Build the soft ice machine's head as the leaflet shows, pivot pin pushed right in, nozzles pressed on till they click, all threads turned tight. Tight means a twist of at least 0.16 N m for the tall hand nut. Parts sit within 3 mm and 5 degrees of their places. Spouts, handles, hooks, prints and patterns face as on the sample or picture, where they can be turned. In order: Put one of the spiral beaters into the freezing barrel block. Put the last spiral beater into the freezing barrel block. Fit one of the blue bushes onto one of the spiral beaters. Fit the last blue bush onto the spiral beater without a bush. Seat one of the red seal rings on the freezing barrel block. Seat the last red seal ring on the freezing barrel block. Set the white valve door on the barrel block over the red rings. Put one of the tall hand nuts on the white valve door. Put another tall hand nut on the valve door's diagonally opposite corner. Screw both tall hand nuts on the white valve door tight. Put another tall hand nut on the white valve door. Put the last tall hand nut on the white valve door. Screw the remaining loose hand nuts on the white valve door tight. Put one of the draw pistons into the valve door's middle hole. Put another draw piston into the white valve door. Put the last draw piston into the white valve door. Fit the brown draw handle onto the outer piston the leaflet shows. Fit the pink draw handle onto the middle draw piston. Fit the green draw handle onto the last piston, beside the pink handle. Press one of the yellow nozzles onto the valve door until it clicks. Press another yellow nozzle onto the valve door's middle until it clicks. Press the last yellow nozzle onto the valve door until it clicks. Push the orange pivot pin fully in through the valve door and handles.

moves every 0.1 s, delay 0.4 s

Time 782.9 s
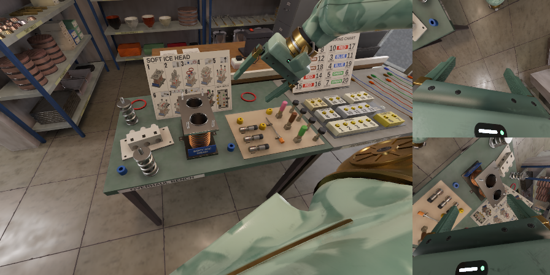C550 R530560348446581522419443512110e615504291 L381568267500600500461500408110e374512195

R483462524523500518500e501522508
R484458518525497517500e499520509
R484457510525494516500
R483457501526492515500
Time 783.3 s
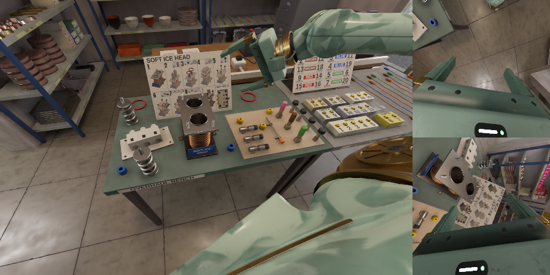C550 R518552360426553542445417508110e618516295 L381568267500600500461500408110e374512195

R482460492526490514500e495518512
R480463483525487513500e493518514
R479467474525483511500e491515515
R480475466525481508500
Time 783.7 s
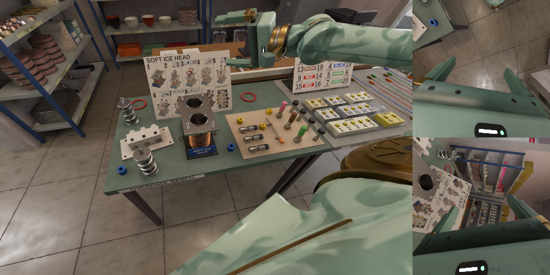C550 R510535367414514550470408474110e617525300 L381568267500600500461500408110e374512195

R480484460524479505500
R481493455523478502500e487510517
R483502452523477499500e486506517
R485511452523476496500e485503517
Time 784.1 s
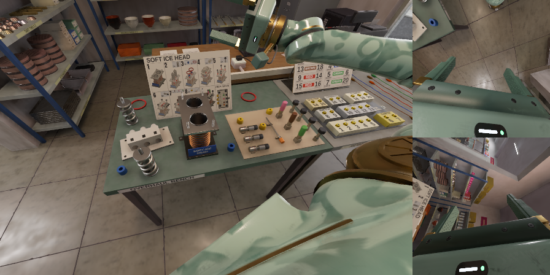C550 R501519360406481530496422437110e614532305 L381568267500600500461500408110e374511195

R488521454522476492500e483503517
R492528459521477489500e483500516
R495535464521478486500e484498515
R499539471521480483500e482495515
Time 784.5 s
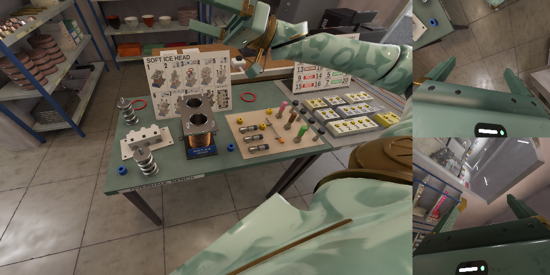C550 R493516341404474489523449417110e608537313 L381568267500600500461500408110e374512195

R502542479520482481500e483494514
R505543487520484479500e483493513
R508542495520487478500e483492512
R511540502519490477500e485490510
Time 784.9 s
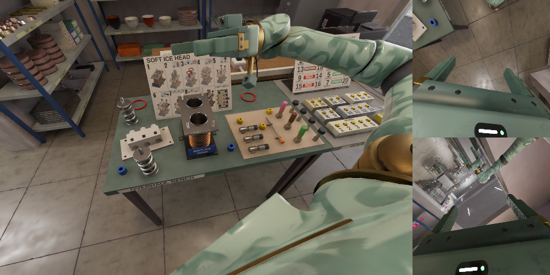C550 R488528322413499451547470417110e601537319 L381568267500600500461500408110e374512195

R513536509518493477500e485489509
R514532514518495478500
R514527519518498479500
R514522523517500479500
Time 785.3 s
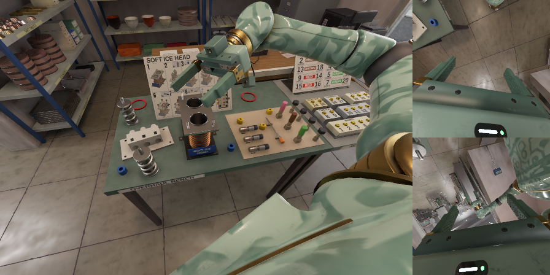C550 R491549316436545438559477423110e592533326 L381568267500600500461500408110e374511195

R514518525516502480500
R514514528516504483500
R514510529516505485500
R513507528515506486500
